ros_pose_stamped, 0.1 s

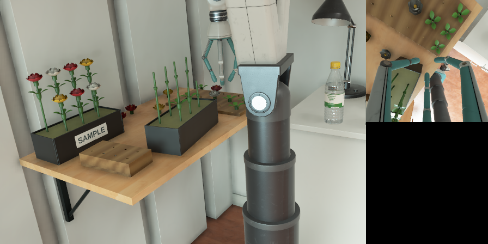R 274 -417 137, 0 1 -100, -99 16 0, 46, tips 0 -29 199, 26 15 199, -26 15 199. Base. Camera -235 845 498, 45 -82 -35, -89 -44 -10
pose: {position: {x: 0.2738, y: -0.4170, z: 0.1368}, orientation: {x: -0.648, y: 0.762, z: 0.002, w: 0.004}}
gripper: {position: 0.0465}
thumb: {thumb_x: 0.0000, thumb_y: -0.0293, thumb_z: 0.1991}
index: {index_x: 0.0256, index_y: 0.0146, index_z: 0.1995}
middle: {middle_x: -0.0261, middle_y: 0.0151, middle_z: 0.1992}
base: {forward: 0.0000, left: 0.0000, turn_left: 0.000}

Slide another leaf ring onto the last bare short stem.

pose: {position: {x: 0.2620, y: -0.4588, z: 0.0835}, orientation: {x: -0.638, y: 0.770, z: 0.001, w: 0.000}}
thumb: {thumb_x: 0.0000, thumb_y: -0.0295, thumb_z: 0.1992}
index: {index_x: 0.0255, index_y: 0.0146, index_z: 0.1994}
middle: {middle_x: -0.0262, middle_y: 0.0153, middle_z: 0.1991}
base: {forward: 0.0000, left: -0.0001, turn_left: 0.000}
